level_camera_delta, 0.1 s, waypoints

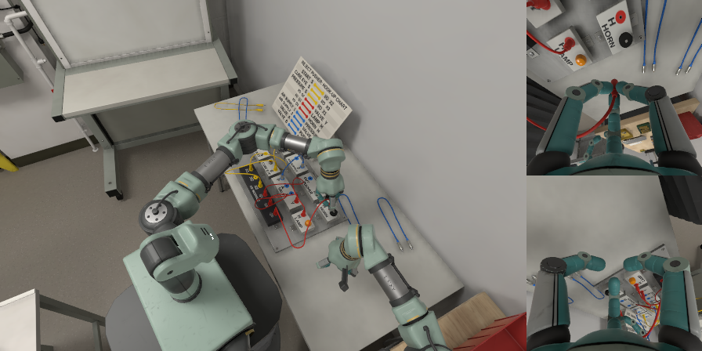R 224 892 289, -8 99 10, -75 -13 65, 29, tips 0 -22 132, 20 11 132, -19 11 132. L 240 885 494, 16 97 -21, 84 -2 54, 6, tips 0 11 145, 9 -5 144, -9 -5 144. Base. Camera 1044, 0 82 57, 100 0 0

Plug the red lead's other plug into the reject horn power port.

R499494512491506492501t500500499i500500500m500500499 L521524555519469520516t500476484i473518476m528516477 B500500500
